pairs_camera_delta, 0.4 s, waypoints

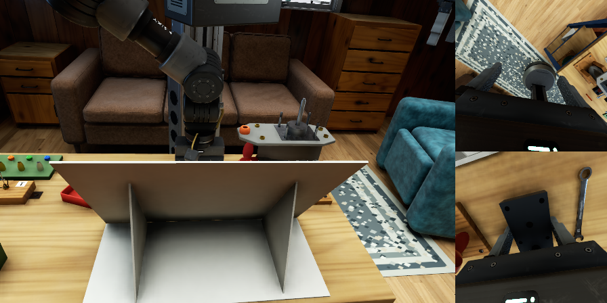R -73 77 736, -8 84 54, -99 -1 -14, 70. L 553 -291 759, -8 84 54, -79 27 -55, 110. Base. Camera 484, 8 -84 -54

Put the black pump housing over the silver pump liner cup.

R: position x=+6 y=-30 z=-20 rotation rx=+0.1 ry=-1.2 rz=-0.8 grip=-10 | L: position x=+0 y=+0 z=+0 | base forward=+0 left=+0 turn_left=+0.0
